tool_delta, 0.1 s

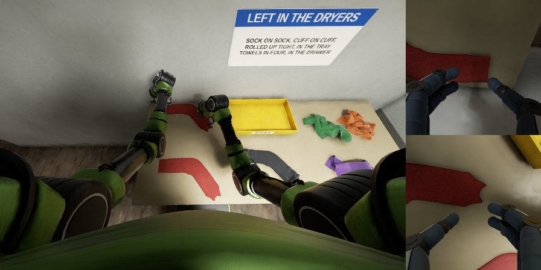R 18 746 471, 3 100 3, 79 0 -62, 42, tips 0 -30 145, 12 29 146, -12 29 146. L -252 748 594, 0 99 12, -100 0 -1, 42, tips 0 30 146, 12 -29 147, -12 -29 147. Base. Head 0 63. Camera 1673, 0 89 45, 100 0 0

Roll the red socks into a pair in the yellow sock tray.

R498502498500500500500t500500500i500500500m500500500 L503500498500500500499t500499500i500499500m500499500 B522500500 E500500
